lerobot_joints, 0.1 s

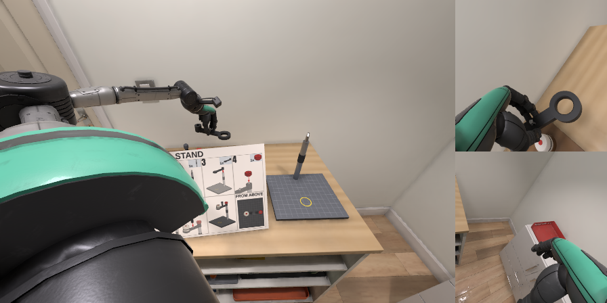R joints 32 94 -1 132 86 -80 43, 386 -299 388, 0 0 -100, 100 0 0, 96, tips 15 -12 123, 21 106 124, 4 106 125, -13 107 122, -28 104 102. L joints 56 106 -66 97 79 -43 31, 401 620 218, 0 1 -100, -88 -48 0, 17, tips 15 -29 124, 23 -60 125, 6 -61 125, -10 -43 55, -22 -41 51. Torso joints 323. Base. Head 52 36. Camera 77 69 592, 47 63 -61, 78 -62 -4
{"right_j1.pos": 31.7, "right_j2.pos": 93.7, "right_j3.pos": -1.5, "right_j4.pos": 132.4, "right_j5.pos": 86.2, "right_j6.pos": -80.4, "right_j7.pos": 42.9, "right_grip.pos": 100, "right_thumb_x.pos": 14.9, "right_thumb_y.pos": -12.0, "right_thumb_z.pos": 123.1, "right_index_x.pos": 21.1, "right_index_y.pos": 105.6, "right_index_z.pos": 124.2, "right_middle_x.pos": 3.9, "right_middle_y.pos": 106.3, "right_middle_z.pos": 125.3, "right_ring_x.pos": -12.5, "right_ring_y.pos": 106.7, "right_ring_z.pos": 121.6, "right_little_x.pos": -28.2, "right_little_y.pos": 104.3, "right_little_z.pos": 102.2, "left_j1.pos": 55.6, "left_j2.pos": 105.8, "left_j3.pos": -66.3, "left_j4.pos": 97.0, "left_j5.pos": 79.0, "left_j6.pos": -43.0, "left_j7.pos": 31.1, "left_grip.pos": 17, "left_thumb_x.pos": 14.9, "left_thumb_y.pos": -28.7, "left_thumb_z.pos": 124.0, "left_index_x.pos": 23.5, "left_index_y.pos": -60.0, "left_index_z.pos": 125.4, "left_middle_x.pos": 5.8, "left_middle_y.pos": -60.6, "left_middle_z.pos": 124.9, "left_ring_x.pos": -10.1, "left_ring_y.pos": -43.3, "left_ring_z.pos": 55.4, "left_little_x.pos": -21.8, "left_little_y.pos": -41.5, "left_little_z.pos": 50.7, "t1.pos": 322.6, "forward.pos": 0.0, "left.pos": 0.0, "turn_left.pos": 0.0, "pan.pos": 51.6, "tilt.pos": 36.0}

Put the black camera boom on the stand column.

{"right_j1.pos": 31.5, "right_j2.pos": 93.6, "right_j3.pos": -1.3, "right_j4.pos": 132.3, "right_j5.pos": 86.1, "right_j6.pos": -80.4, "right_j7.pos": 42.9, "right_grip.pos": 100, "right_thumb_x.pos": 14.9, "right_thumb_y.pos": -12.0, "right_thumb_z.pos": 123.1, "right_index_x.pos": 21.1, "right_index_y.pos": 105.6, "right_index_z.pos": 124.3, "right_middle_x.pos": 3.9, "right_middle_y.pos": 106.3, "right_middle_z.pos": 125.3, "right_ring_x.pos": -12.6, "right_ring_y.pos": 106.7, "right_ring_z.pos": 121.6, "right_little_x.pos": -28.2, "right_little_y.pos": 104.3, "right_little_z.pos": 102.2, "left_j1.pos": 56.3, "left_j2.pos": 101.3, "left_j3.pos": -62.0, "left_j4.pos": 99.4, "left_j5.pos": 78.7, "left_j6.pos": -47.0, "left_j7.pos": 27.3, "left_grip.pos": 2, "left_thumb_x.pos": 16.8, "left_thumb_y.pos": -48.8, "left_thumb_z.pos": 117.4, "left_index_x.pos": 21.6, "left_index_y.pos": -48.2, "left_index_z.pos": 121.3, "left_middle_x.pos": 5.4, "left_middle_y.pos": -50.9, "left_middle_z.pos": 120.8, "left_ring_x.pos": -10.2, "left_ring_y.pos": -43.6, "left_ring_z.pos": 55.2, "left_little_x.pos": -21.3, "left_little_y.pos": -41.5, "left_little_z.pos": 50.7, "t1.pos": 322.6, "forward.pos": 0.0, "left.pos": 0.0, "turn_left.pos": 0.0, "pan.pos": 51.6, "tilt.pos": 36.0}
